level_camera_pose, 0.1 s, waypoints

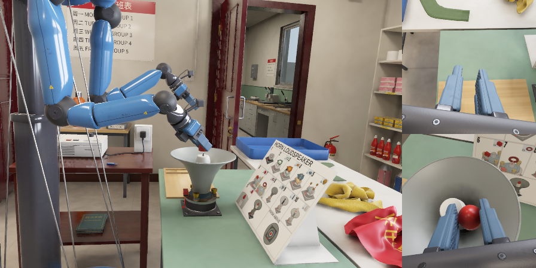R 23 235 1061, 59 68 45, 61 0 -79, 31. L -15 138 1477, 71 70 6, -2 11 -99, 22. Base. Camera 493, 1 18 98, 100 -5 0
R506559515559568545561500421031 L496535619571570506498511401022 B500500500

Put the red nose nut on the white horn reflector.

R503561520558568545561500421020
